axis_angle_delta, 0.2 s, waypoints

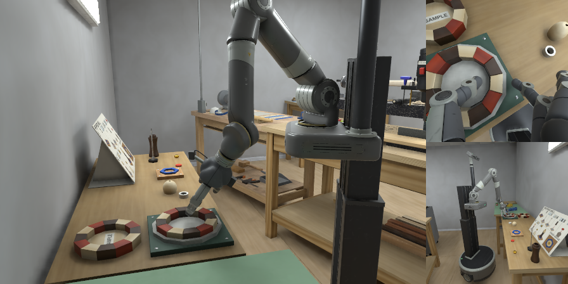R 438 275 945, 54 -11 -83, -8 -99 8, 62, tips 0 -44 176, 30 120 161, 0 42 178, -30 120 161. Base. Camera 156 1220 1366, 22 -95 -22, -97 -22 -2

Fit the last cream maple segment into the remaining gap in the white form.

position: 0.0 -0.1 7.9; rotation: -0.01 0.12 0.99 10.7; gripper: 7.1; thumb: 0.0 -0.5 0.0; index: 0.0 0.4 -0.4; middle: 0.0 0.4 0.0; ring: 0.0 0.3 -0.3
